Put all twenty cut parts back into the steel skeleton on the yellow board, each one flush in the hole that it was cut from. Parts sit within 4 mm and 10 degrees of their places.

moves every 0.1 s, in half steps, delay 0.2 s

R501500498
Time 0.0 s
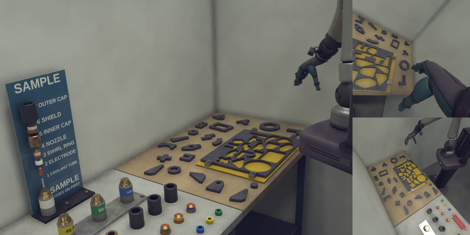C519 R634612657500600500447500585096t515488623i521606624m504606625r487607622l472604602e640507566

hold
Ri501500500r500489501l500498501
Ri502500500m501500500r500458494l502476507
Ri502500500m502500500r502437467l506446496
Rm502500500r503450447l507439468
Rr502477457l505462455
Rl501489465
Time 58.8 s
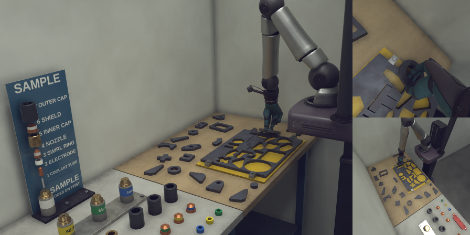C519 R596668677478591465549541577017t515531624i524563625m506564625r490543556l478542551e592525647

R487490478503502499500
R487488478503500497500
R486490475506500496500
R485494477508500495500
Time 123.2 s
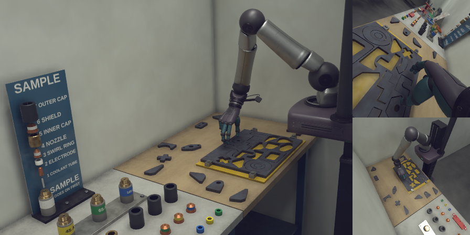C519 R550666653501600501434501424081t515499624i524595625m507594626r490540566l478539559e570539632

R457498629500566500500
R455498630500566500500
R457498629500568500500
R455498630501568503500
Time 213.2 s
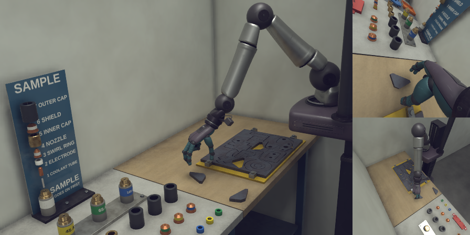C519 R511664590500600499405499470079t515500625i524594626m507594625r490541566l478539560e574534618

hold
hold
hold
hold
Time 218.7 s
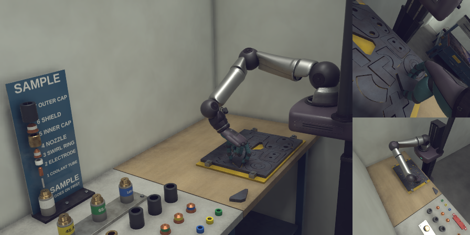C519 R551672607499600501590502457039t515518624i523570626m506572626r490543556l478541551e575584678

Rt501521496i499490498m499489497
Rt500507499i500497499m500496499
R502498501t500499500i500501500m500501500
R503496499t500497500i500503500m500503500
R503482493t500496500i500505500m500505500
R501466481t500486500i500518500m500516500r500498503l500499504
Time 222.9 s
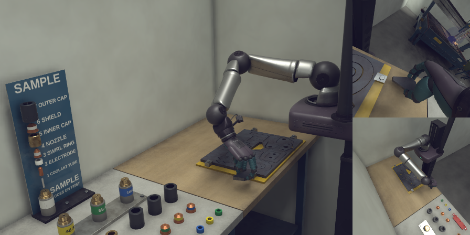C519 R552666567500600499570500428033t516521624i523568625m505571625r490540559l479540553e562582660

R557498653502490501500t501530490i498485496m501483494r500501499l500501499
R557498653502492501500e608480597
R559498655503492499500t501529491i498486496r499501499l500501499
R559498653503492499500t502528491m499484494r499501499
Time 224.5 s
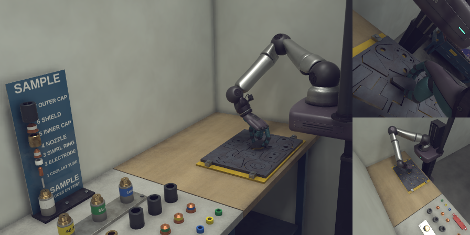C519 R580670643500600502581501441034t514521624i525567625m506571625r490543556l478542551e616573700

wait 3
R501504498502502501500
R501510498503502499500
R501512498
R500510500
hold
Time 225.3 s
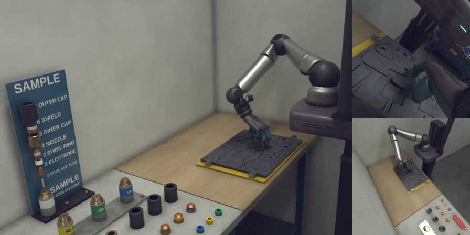C519 R580671643500600503580502440034t514521624i525567625m506571625r490543556l478542551e615573700

Rt503527492i497488496
hold
hold
Rt501514497i499493498m500492497
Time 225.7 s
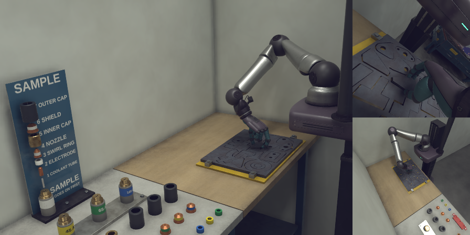C519 R579672643500600503580501440034t515521624i524568625m506571625r490543556l478542551e614574700

Rt499500500i501500500m501500500
Rt499498500i501502500m500502500
R503496499t500497500i500504500m500504500
R503482499t500492500i500511500m500511500r500499502l500499501
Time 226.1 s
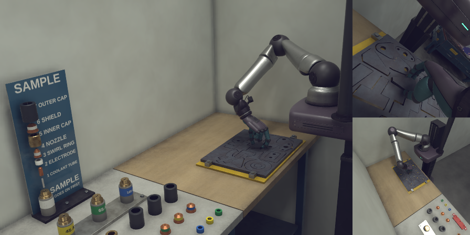C519 R579672643500600503580501440037t515519624i524568625m506572625r490543556l478542551e614574700

R503462497t500489500i500514500m500512500r500500504l501497503
R505434493t500492500m500508500r500499504l500499504
R509412488497500501500r500497504l501499503e534454496
R513400482t501500500r500498504l501499505
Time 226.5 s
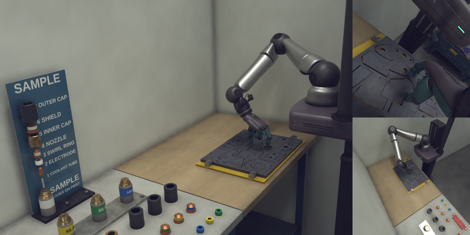C519 R580669643500600503580502440056t515511624i524581625m506583625r490542559l478540553e615572700

R517398477496500500500r500499505
R523402468l500500504
R528406461496500499500l500500502
R528420459r500500501
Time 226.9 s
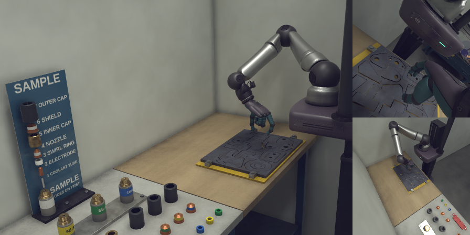C519 R581654640500600502580501440060t515509624i524583625m506584625r490540564l479539558e621563698

R527438463
R518462475
hold
hold
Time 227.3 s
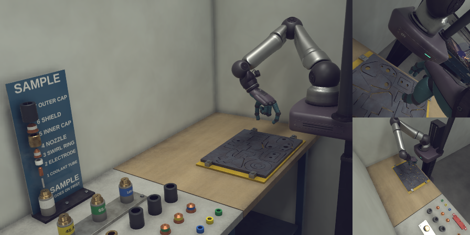C519 R586639633500600500580500440060t515509624i524584625m506584625r490540566l479539559e626555695

hold
hold
hold
hold
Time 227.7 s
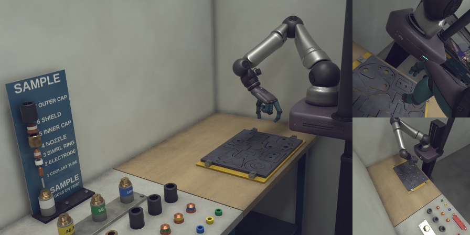C519 R586638632500600500580500440060t515509624i524584625m506584625r490540566l479539560e626554695

hold
hold
hold
hold
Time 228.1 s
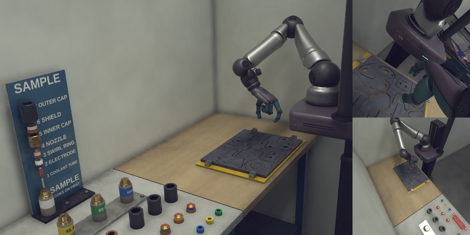C519 R586638632500600500580500440060t515509624i524584625m506584625r490540566l479539560e626554695

done
